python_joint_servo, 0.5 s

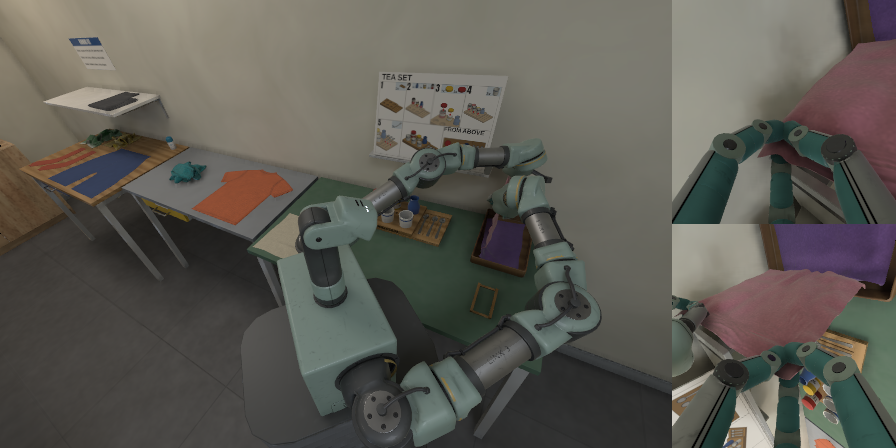R joints 96 -1 -77 68 -120 71 46, 622 205 263, 39 59 -71, -89 5 -46, 0, tips 0 -4 148, 8 3 148, -4 8 148. L joints 110 13 -127 40 -125 84 -123, 780 338 268, 50 57 -66, -40 -53 -75, 0, tips 0 6 148, 6 -3 148, -7 -7 149. Torso joints 273. Base. Camera -11 -360 892, 15 74 -66, 95 -30 -13
right.servo_j([1.681, -0.026, -1.342, 1.179, -2.095, 1.238, 0.795])
right.gripper.move(0.000)
right.move_thumb(0.000, -0.004, 0.148)
right.move_index(0.008, 0.003, 0.148)
right.move_middle(-0.004, 0.008, 0.148)
left.servo_j([1.927, 0.223, -2.214, 0.701, -2.185, 1.474, -2.152])
left.gripper.move(0.000)
left.move_thumb(0.000, 0.006, 0.148)
left.move_index(0.006, -0.003, 0.148)
left.move_middle(-0.007, -0.007, 0.149)
torso.move(0.273)
base.move(0.000, 0.000, 0.000)

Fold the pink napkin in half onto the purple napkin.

right.servo_j([1.636, 0.018, -1.360, 1.259, -2.126, 1.220, 0.838])
right.gripper.move(0.006)
right.move_thumb(0.000, 0.011, 0.140)
right.move_index(-0.011, -0.006, 0.137)
right.move_middle(0.009, -0.005, 0.136)
left.servo_j([1.885, 0.211, -2.186, 0.714, -2.230, 1.512, -2.175])
left.gripper.move(0.008)
left.move_thumb(0.000, -0.010, 0.139)
left.move_index(-0.011, 0.007, 0.136)
left.move_middle(0.011, 0.006, 0.136)
torso.move(0.274)
